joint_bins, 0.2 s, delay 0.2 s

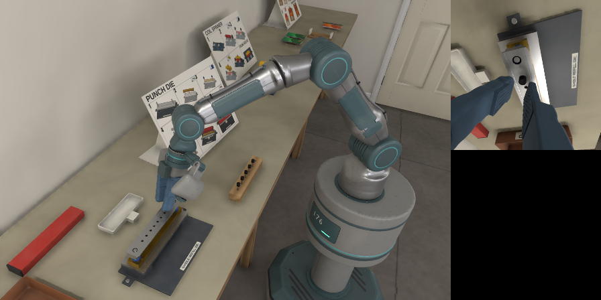R joints 10 35 81 11 49 -24, 717 -85 105, 29 10 -95, -14 99 6, 19. Torso joints 36. Base. Camera 940 584 820, -41 -69 -60, -88 47 6

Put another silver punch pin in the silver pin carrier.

134 112 157 130 115 127 55 128 128 128 128
